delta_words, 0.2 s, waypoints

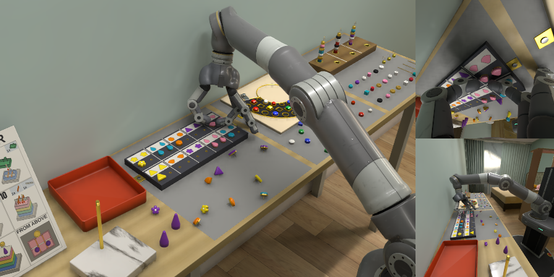R 58 909 1309, -8 95 -31, 100 9 1, 14, tips 0 -21 158, 30 112 167, 0 16 161, -30 113 166. Base. Camera 939, 3 59 81, 100 -5 0

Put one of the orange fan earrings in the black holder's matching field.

R right 0 open 7t500498500i500507495m500505500r500506496 B500500500
